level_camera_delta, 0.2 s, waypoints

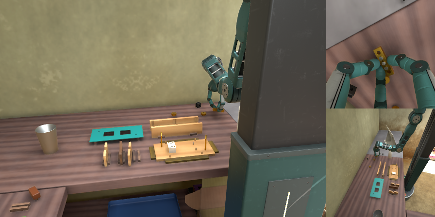R 253 486 1141, 0 100 3, -75 2 -67, 11, tips 0 -11 150, 19 11 153, -7 4 152. Base. Camera 534, -1 39 92, 100 3 0

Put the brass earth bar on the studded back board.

R441445432526461494489t500501500i490495495m508495495 B500500500
